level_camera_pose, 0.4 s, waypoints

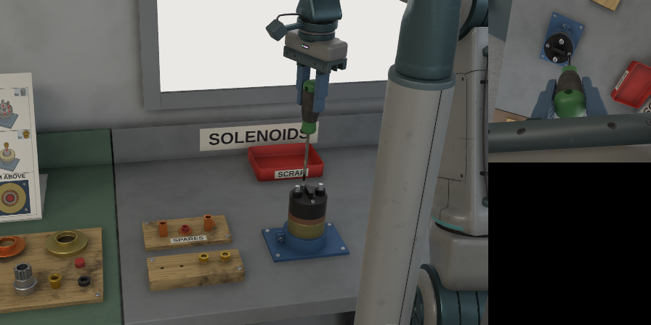R 131 439 1070, 0 100 0, -62 0 78, 31. Base. Camera 730, 1 47 88, 100 -3 0
R533610518500600500438500578031 B500500500

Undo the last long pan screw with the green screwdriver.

R533605516500600500489500599022
